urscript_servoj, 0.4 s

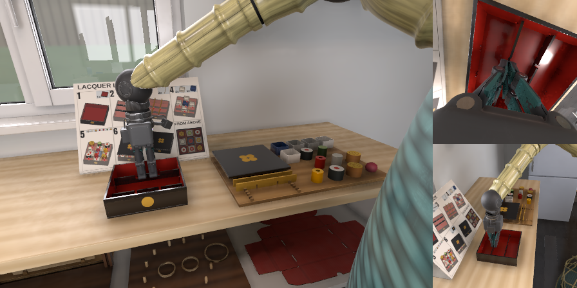R joints 125 -18 55 78 -41 -61 152, 648 364 47, 0 -1 -100, -99 -15 0, 3. Torso joints 527. Base. Camera 29 233 356, 93 -10 -36, -11 -99 -3
servoj([2.1818, -0.3073, 0.9555, 1.3569, -0.7126, -1.0705, 2.6523])
rq_move(248)
set_torso([0.527])
set_base([0.000, 0.000, 0.0000])

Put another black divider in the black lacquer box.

servoj([2.1791, -0.3081, 0.9529, 1.3578, -0.7107, -1.0657, 2.6517])
rq_move(255)
